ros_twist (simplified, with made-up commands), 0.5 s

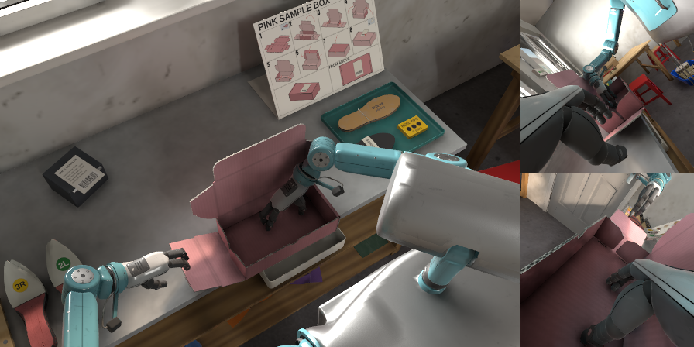R 482 -38 796, -6 1 -100, 10 100 1, 83, tips 17 -1 125, 21 101 126, 5 94 124. L 449 291 886, 2 -41 -91, -5 91 -41, 51, tips 15 -13 124, 21 -79 126, 4 -79 125. Base. Camera -29 344 1931, 49 -29 -82, -51 -86 0

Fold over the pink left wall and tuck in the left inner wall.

right_twist: {linear: {x: 0.000, y: 0.000, z: 0.000}, angular: {x: 0.00, y: 0.00, z: 0.00}}
right_gripper: {position: 0.085}
right_thumb: {thumb_x: 0.000, thumb_y: -0.002, thumb_z: 0.000}
right_index: {index_x: 0.000, index_y: 0.000, index_z: 0.000}
right_middle: {middle_x: 0.000, middle_y: 0.000, middle_z: 0.000}
left_twist: {linear: {x: 0.007, y: 0.055, z: -0.089}, angular: {x: -0.32, y: -0.03, z: 0.01}}
left_gripper: {position: 0.050}
left_thumb: {thumb_x: 0.000, thumb_y: 0.000, thumb_z: 0.000}
left_index: {index_x: 0.000, index_y: 0.000, index_z: 0.000}
left_middle: {middle_x: 0.000, middle_y: 0.000, middle_z: 0.000}
cmd_vel: {linear: {x: 0.000, y: 0.000}, angular: {z: 0.000}}
